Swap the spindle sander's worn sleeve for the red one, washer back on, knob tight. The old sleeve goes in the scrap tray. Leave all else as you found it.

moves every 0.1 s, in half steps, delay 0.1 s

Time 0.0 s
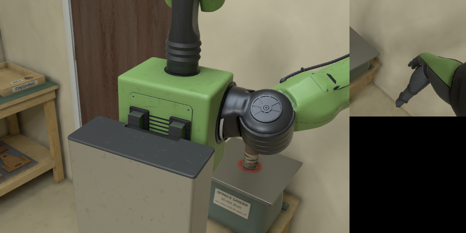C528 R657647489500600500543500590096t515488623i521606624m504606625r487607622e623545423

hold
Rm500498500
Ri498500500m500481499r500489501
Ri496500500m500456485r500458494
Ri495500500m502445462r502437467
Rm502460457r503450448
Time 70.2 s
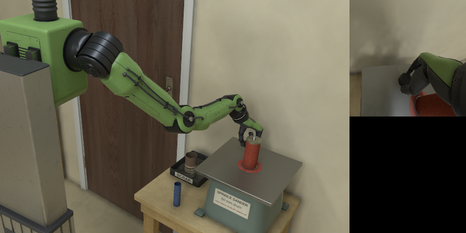C528 R585689571500600500598500521022t515520624i515571625m507544568r490540560e510636512

R500404500500512500500i502485497m500500497r500501497
R498400498500512500500
R497404488500516500500
R497414470500522500500m500501498r500501499
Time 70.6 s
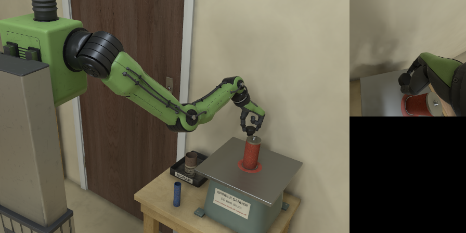C528 R585670571500600500599500512022t515520624i515571625m507544565r490541557e514633511

R495444439500532500500
R493476415500542502500
R492496407500548502500r500501499
R493500417500546502500
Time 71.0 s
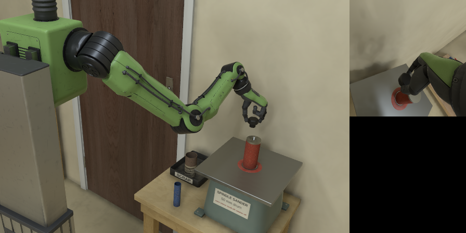C528 R584660558500600501599500487023t515520624i515571625m507545563r490542556e517633501

R493502437498536500500
R496502459498526500500
R498502478
hold
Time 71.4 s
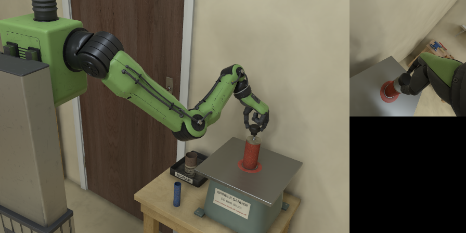C528 R583660546500600500593500464023t515520624i515571625m507545563r490543556e517633496

hold
hold
R500506500
R502512500
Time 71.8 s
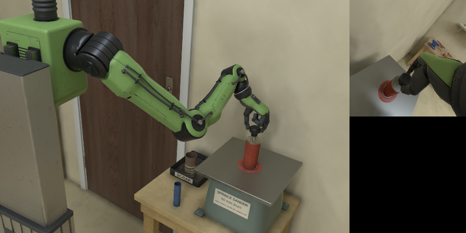C528 R583660545500600500593500464023t515520624i515571625m507545563r490543556e517633496

R502516500
R502514500
hold
R498502500502502498500
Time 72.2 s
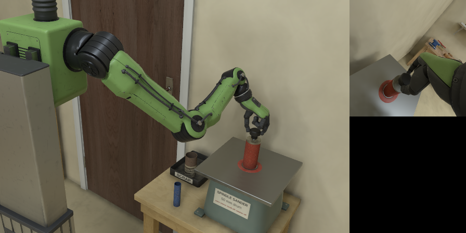C528 R583663545500600500593500464023t515520624i515571625m507545563r490543556e517633496

R498502498510516495500
R496502496523532490500
R494502495534542481500
R493504493542544474500
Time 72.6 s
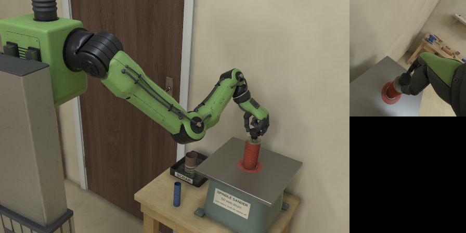C528 R583663545509599513585499447023t514520624i515571626m507545563r490543556e516635492

R493504493540542477500
R494504495531538489500
R498502498518524496500
hold
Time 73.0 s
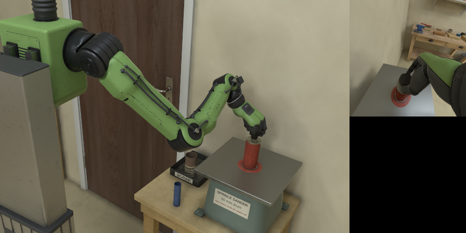C528 R583663545526592530569505428023t513520624i516571626m507545563r490543556e514636487

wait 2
Rt501507499i500493499
Rt500501500i500501500
R498500502t500499500i500502500
R500500502498498502500t500498500i500503500
R502498504485484507500t500497500i500503500
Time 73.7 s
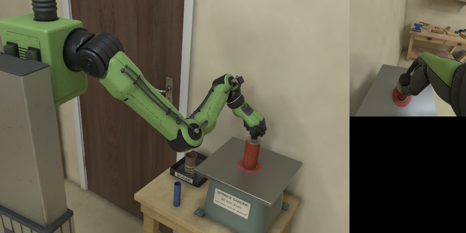C528 R583663545526592530569505428026t513518624i515573626m507545563r490543556e514636487

R503498506471466512500t500492500i500508500m500499503r500499503
R505500507462458519500t501489500i500513500m500500506r500499505
R505498507462458523500i500510500m500500506r500499505
R503498506466458521500t502496500m500500506r500499506
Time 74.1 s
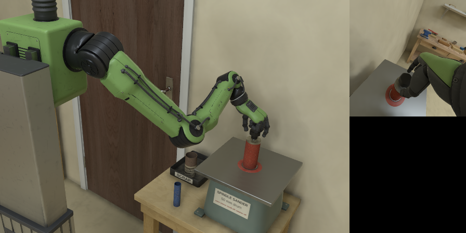C528 R583663545508599512585500448042t514508624i515585626m507544568r490542560e516634493

R499498506473460514500t501499500m500499505r500499505
R483500507485472507500m500499504r500499504
R465500507496486502500
R458500496500500500500
